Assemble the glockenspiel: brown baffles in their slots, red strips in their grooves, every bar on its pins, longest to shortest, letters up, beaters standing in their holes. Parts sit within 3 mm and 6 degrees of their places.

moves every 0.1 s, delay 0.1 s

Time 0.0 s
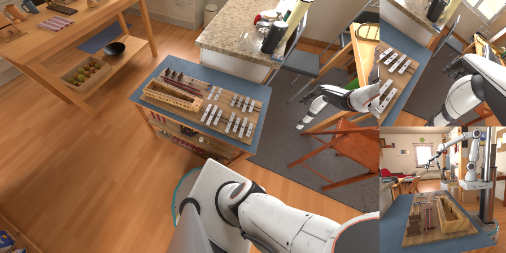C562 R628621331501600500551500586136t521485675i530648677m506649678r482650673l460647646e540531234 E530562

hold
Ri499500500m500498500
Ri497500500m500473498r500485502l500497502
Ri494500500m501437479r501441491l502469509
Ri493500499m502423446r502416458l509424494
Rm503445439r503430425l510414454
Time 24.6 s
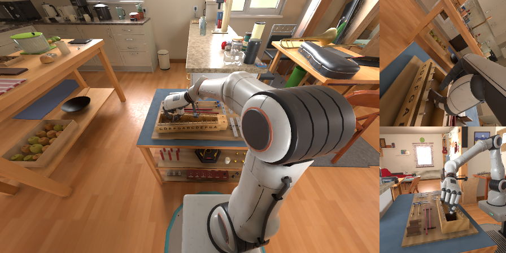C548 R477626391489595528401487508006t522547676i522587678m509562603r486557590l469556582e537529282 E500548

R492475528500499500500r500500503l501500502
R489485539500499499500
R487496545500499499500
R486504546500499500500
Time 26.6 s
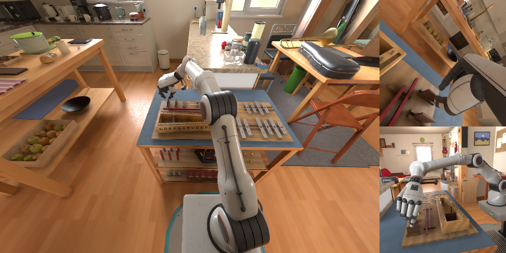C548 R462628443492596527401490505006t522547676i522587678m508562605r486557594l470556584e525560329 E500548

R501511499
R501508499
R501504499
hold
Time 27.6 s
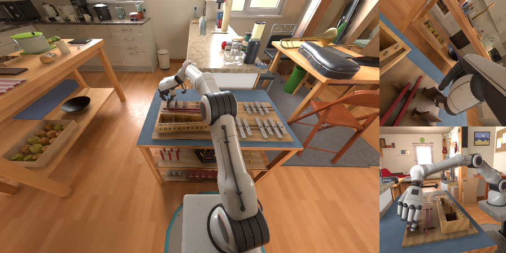C548 R462633443492596527401490505004t521548676i523585678m508562605r486557594l470556584e525561330 E500548

Rt500503500i500495500
Ri500495500
Rt500503501i500495500
Rt500503500i500495500m501500500
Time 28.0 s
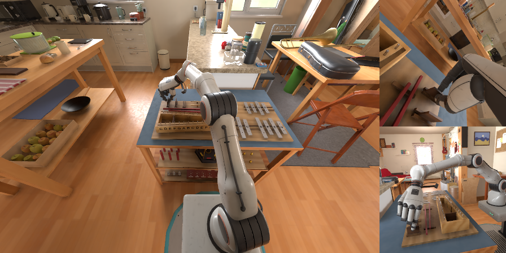C548 R462633443492596527401490505000t521551676i524579678m508562605r486557594l470556584e525561330 E500548

Rt500504500i500495500
Rt500501499i500498499
Rt501508498i501492497m501500498r500500498l500500499
Rt501515495i502485494m500500495r500500496l500500496
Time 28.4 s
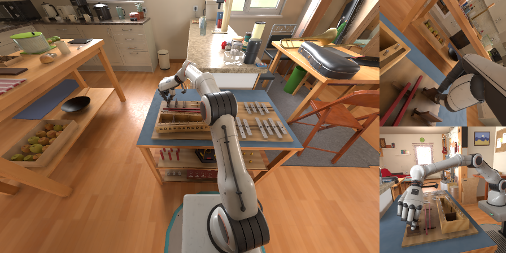C548 R462633443492596527401490505000t521553677i523576679m509562605r486557594l470556584e525561330 E500548

Rt502519494i503482493r500500496l501500496
R500496499m500500495r500500496l501501496
R501492499t502518494i503482493m500500496r500500496l501501496
R503484497m500500496r500500496
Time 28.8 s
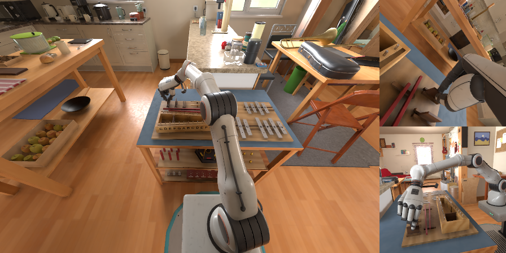C548 R462633443492596527401490505000t521555676i523575678m509562599r486557589l470556580e524561329 E500548

R505476493m500500496r500501496l500501497
R511470485m500500496r500501496l500501497
R518467475499500500500m500500496r500501496l500501497
R524469468498500500500m500500496r499501496l500501497
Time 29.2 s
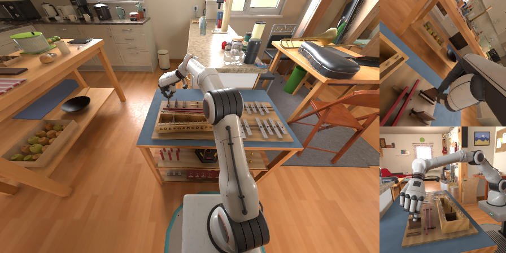C548 R465622439491596527401490505000t521555676i523575678m509562594r486558583l470558575e526556325 E500548

R527474464
R528481462498500500500m500501497r499502498l500501498
R530485459497500499500
R531489459
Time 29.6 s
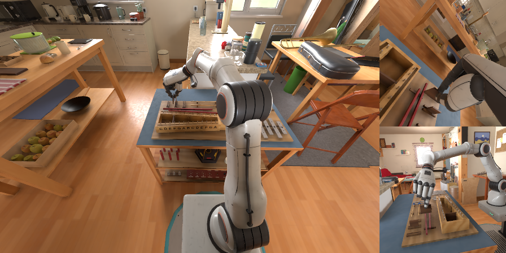C548 R477612423491596526401489505000t521555676i523575678m509563590r486559580l469559573e532541310 E500548

R531491459497500499500m500501499r500502499
R531495458496499500500
R531499458496499499500
R529505461
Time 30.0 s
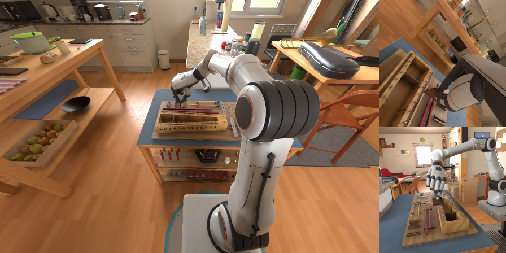C548 R490610405491597524401489505000t521555676i523575678m509564589r486561579l469559572e538532294 E500548

R525511464497500499500
R519514473
R512513484
R506509492
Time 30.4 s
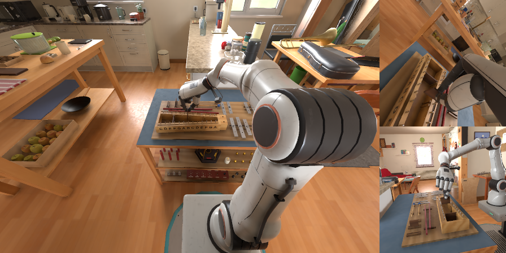C549 R497620391491597523401490506000t521555676i523575678m509564589r486561579l469559572e537534281 E500548

hold
hold
R500499500498500500500
R500501499
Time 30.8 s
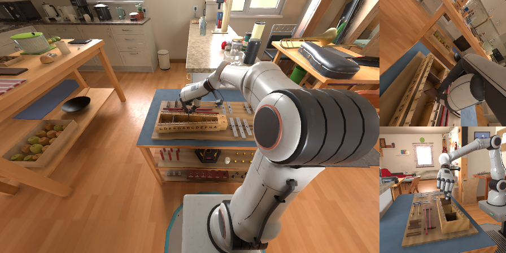C548 R500616391492597521401490505000t521555676i523575678m509564589r486561579l469559572e541528281 E500548

R500503500499501499500
R500503500
R500502499500501499500
R500503499
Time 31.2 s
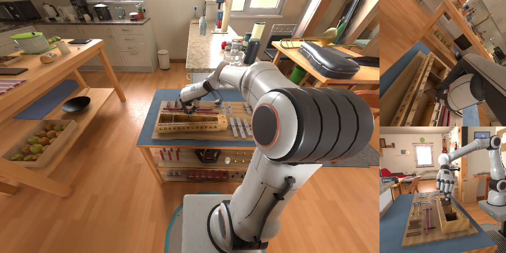C548 R500617391493598520401492507000t521555676i523575678m509564589r486561579l469559572e541528282 E500548

R500503499500501500500
R500502500
R500501501
R501501500
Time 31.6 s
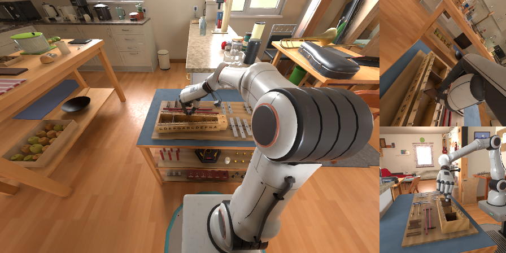C548 R500619391494598520401492508000t521555676i523575678m509564589r486561579l469559572e540528282 E500548

R501501499501500500500
R501501498503500500500
R500502497504500500500
R500502496504500500500
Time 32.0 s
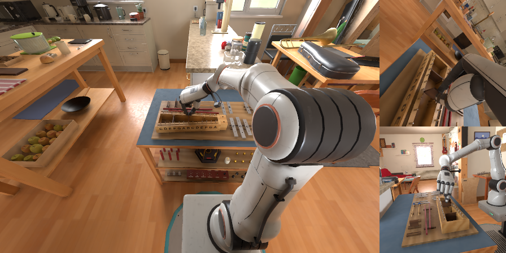C548 R500620391494597522401492508000t521555676i523575678m509564589r486561579l469559572e540528281 E500548

R500502497503500500500
R501503498
R501504498501500500500
R501504499
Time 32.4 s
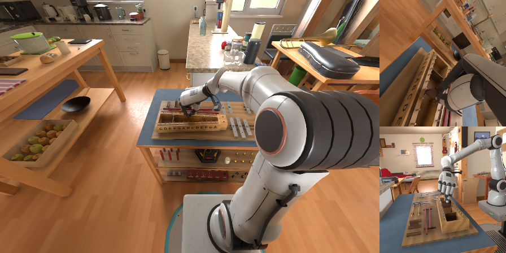C549 R498627390494596526401492508000t521555676i523575678m509564589r486561579l469559572e537533278 E500548

R500504499
R500505499
R500505499
R501505499
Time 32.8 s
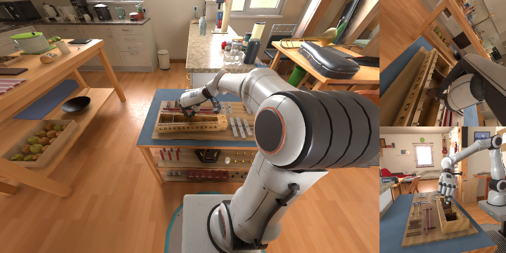C548 R500624390494596526401492507000t521555676i523575678m509564589r486561579l469559572e540528279 E500548

R501504499
R501504500
R500505500t501517494i503481492
R500505499
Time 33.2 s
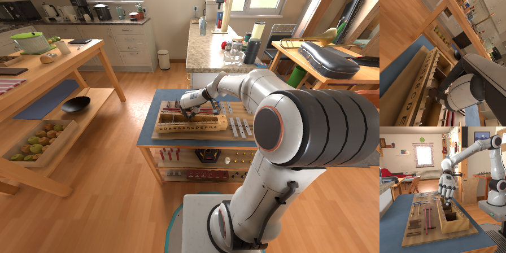C549 R498632390494596526401492508000t521555676i523575678m509564589r486561579l469559572e537533279 E500548

R501504499
R501504499
R500505499
R500505499
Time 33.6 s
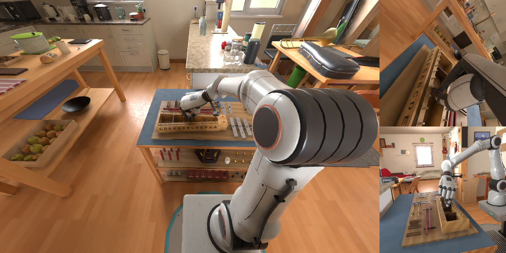C548 R500628390494596526401492507000t521555676i523575678m509564589r486561579l469559572e540528281 E500548

R501505499
R501504499
R501504500
R501503500
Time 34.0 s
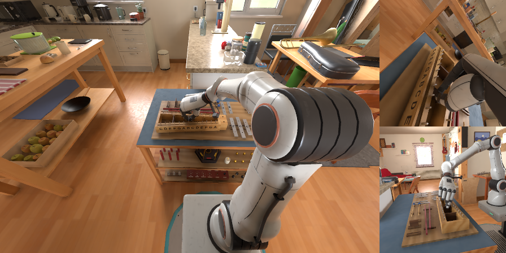C548 R500631390494596526401492507000t521555676i523575678m509564589r486561579l469559572e540528282 E500548

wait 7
Rt501514495i503484494
R500499499t500506498i501493498
Rt500499500i500501500
Rt500499500
Rt500499500i500502500
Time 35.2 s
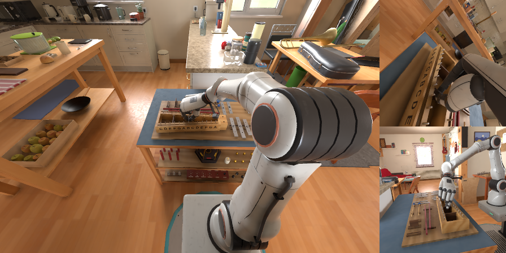C549 R498637390494596526401492508000t521554676i523577678m509564589r486561579l469559572e537534281 E500548

Rt500498500
Rt500496500i499505500m500500501r500500501l500500501
Rt501492500i499510499m500500503r500499502l500499502
Rt501494500i499509500m500498510r500497509l501497508
Rt500497500m500499506r500498506l501498505
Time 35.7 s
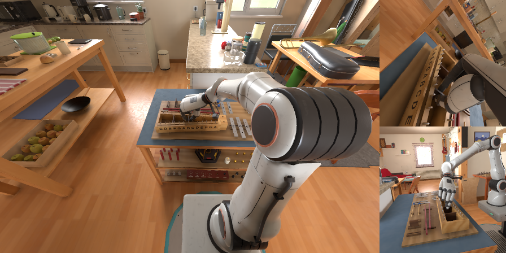C548 R500631390494596526401492507002t521549676i523581678m509564590r486561580l468559573e540528282 E500548

Rm500499509r500496506l501498507
R501496499t500501500m500500508r500497505l501499506
R501492499
R500483501r500500503
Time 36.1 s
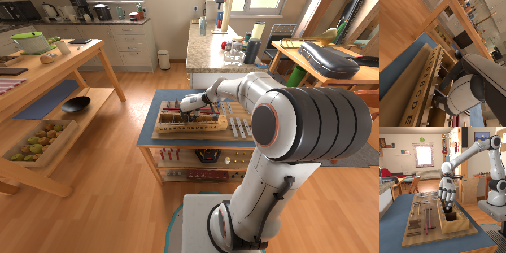C548 R500631390494596526401492507007t521546676i522587678m509562601r486556589l469556582e540528282 E500548

R499474503m500500502r500501502
R493472515500499500500r500501502
R487476530r500501502
R482488541500499500500
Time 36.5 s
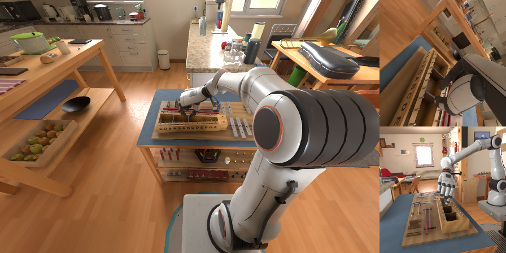C549 R496627393494596527401491508007t521547676i522587678m509562605r486556593l470556584e537534281 E500548

R480498545500499501500
R479505545
R479508546502499501500
R480510545502499501500
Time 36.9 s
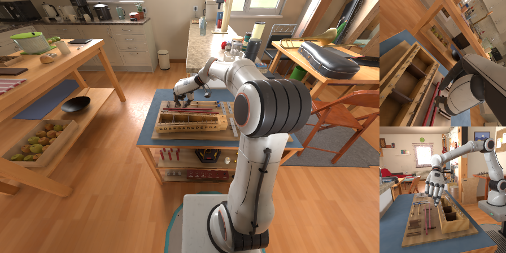C548 R490619412493597525401492506007t521547676i522587678m509562606r486557594l470556584e537535299 E500548

R480511545502499501500
R481510543
R482510540502499502500
R486507532
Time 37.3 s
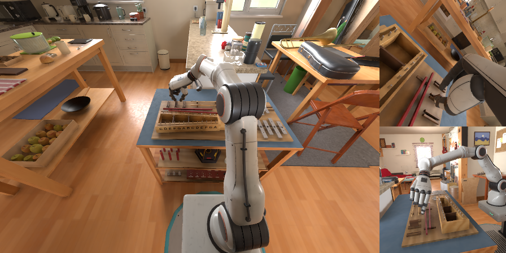C548 R481624432493597524400492504007t521547676i522587678m509562606r486557594l470556584e533548319 E500548

R491505523
R495501511
R499500503
hold
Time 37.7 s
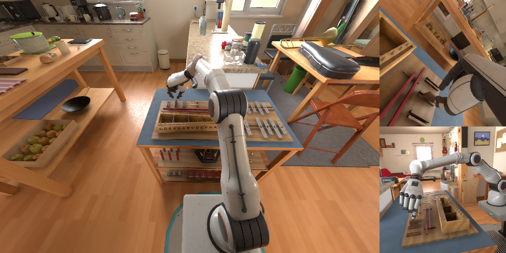C548 R476626442492597525400491503007t521547676i522587678m509562606r486557594l470556584e531558328 E500548

hold
R501503500
R502507500501501500500
R503510500
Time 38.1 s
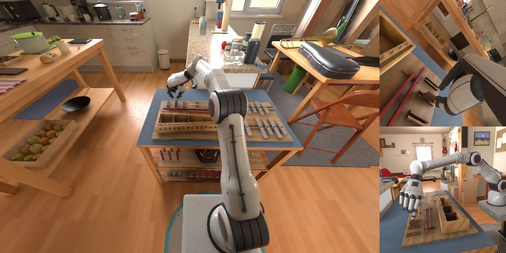C548 R476627442491596526401490503007t521547676i522587678m509562606r486557594l470556584e531558328 E500548

R502510499
R501510499
R500508499
R500504499
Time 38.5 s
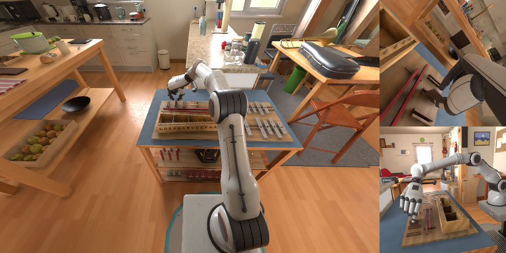C548 R477632443492596526401490504007t521547676i522587678m509562606r486557594l470556584e531558328 E500548

hold
R501499499
hold
Rt500502500i500497500
Rt500504500i500495500
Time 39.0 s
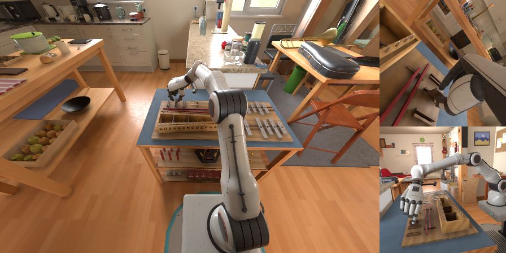C548 R477633443492596526401490504007t521547676i522587678m509562606r486557594l470556584e531558328 E500548

Ri500494500
Rt500503500i500494500
Rt500503500i501494500
Rt500503501i501494500
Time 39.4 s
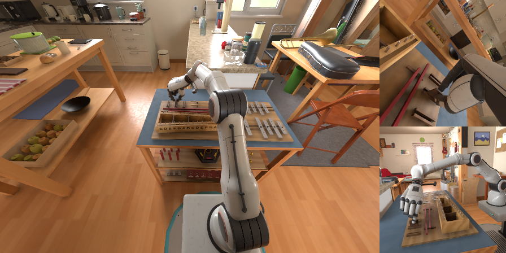C548 R477633443492596527401490504000t521551676i523580679m509562606r486557594l470556584e531558328 E500548

Rt500503501i501494500
Rt500504500
Rt500504498i500495498
Rt501511496i502488495m500500496r500501497l500500498
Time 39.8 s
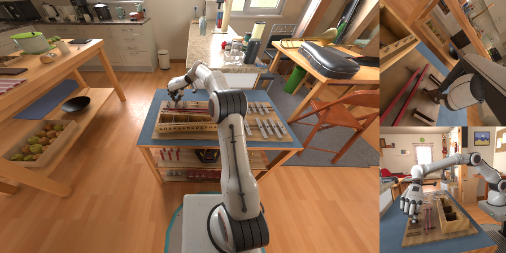C548 R477633443492596527401490504000t521553677i523576679m509562606r486557594l470556584e531558328 E500548

Rt502518494i503482493m500499495r500500496l501500496
Rt502519493i503481492r500500496l501501496
R501498499m500500495r500500496l501501496
R501495499m500500495r500500496l501501496
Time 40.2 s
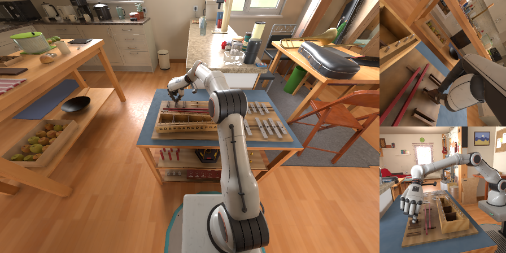C548 R477633443492596527401490504000t521555676i523575678m509561601r486557590l470556580e531558328 E500548

R501490499t502518494r500500496
R504483496m500500496r500501496l500501497
R509477491499500500500m500500496r499501496l500501497
R517475481
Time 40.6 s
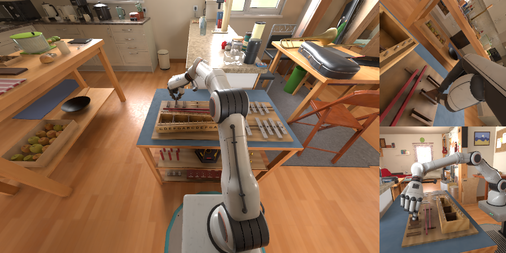C548 R478628441492596526401490504000t521554676i523575678m509562595r486558584l470558576e531557327 E500548

R525476473499500500500m500501496r499501497l500501497
R529476468498500500500
R530477466497500500500
R531478466m500501498r500502498l500501499
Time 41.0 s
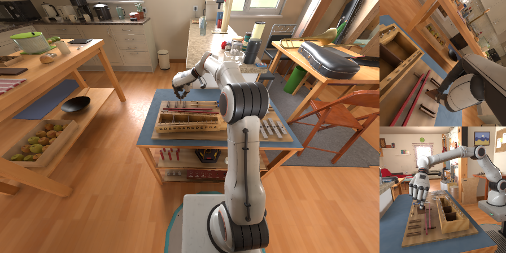C548 R488618430491596526401490504000t521554676i523575678m509563591r486558581l469559573e536546317 E500548

R531478465497500499500
R531479466
R531480466496499500500
R532481465496499500500
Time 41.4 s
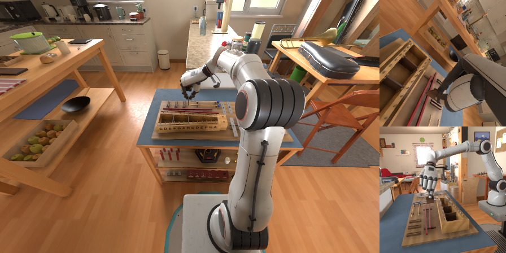C548 R502609415491597524401490505000t521554676i523575678m509564589r486560580l469560572e540536302 E500548

R532485465
R532495464497500499500
R531507465496500499500
R527518470
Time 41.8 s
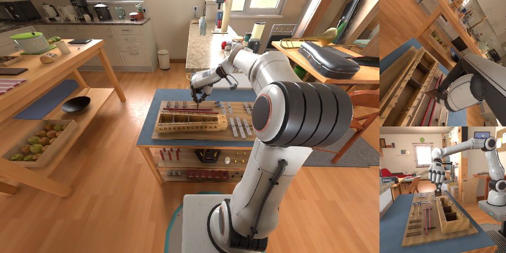C549 R513611399491597522401490506000t521554676i523575678m509564589r486560579l469560572e540536289 E500548

R522525476497499499500
R515523484
R508516491
R504508496498500499500
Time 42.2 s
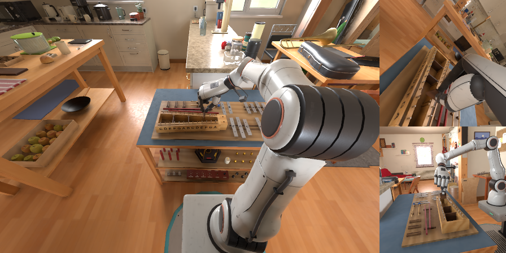C548 R524614391491598520401490504000t521554676i523575678m509564589r486560579l469560572e545529283 E500548

hold
hold
hold
R500500499
R499501499500501500500
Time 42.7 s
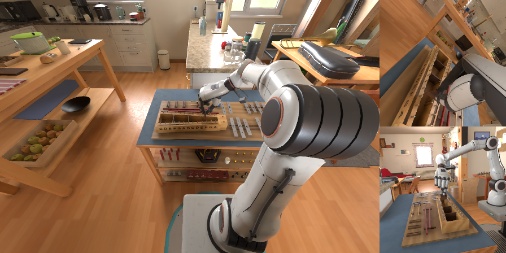C548 R524616390492598518401491504000t521554676i523575678m509564589r486560579l469560572e545529284 E500548

R499503499500502499500
R499503499500502499500
R499503500501502499500
R500503499
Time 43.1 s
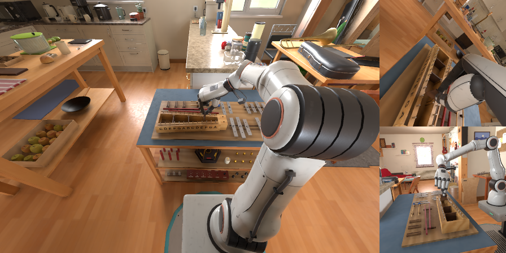C548 R524617390493598518401492507000t521554676i523575678m509564589r486560579l469560572e545529283 E500548

R500503499
R500502500
R500502501
R501501500
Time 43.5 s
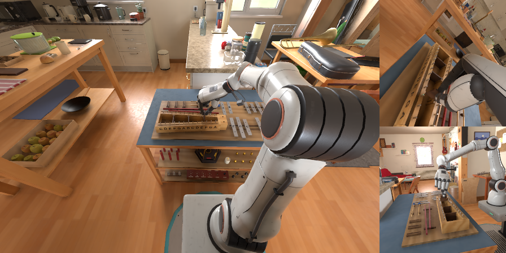C548 R524619390494598519401492508000t521554676i523575678m509564589r486560579l469560572e545529283 E500548

R501501498501500500500
R500502496503500500500
R500502496505500500500
R501502497505500500500
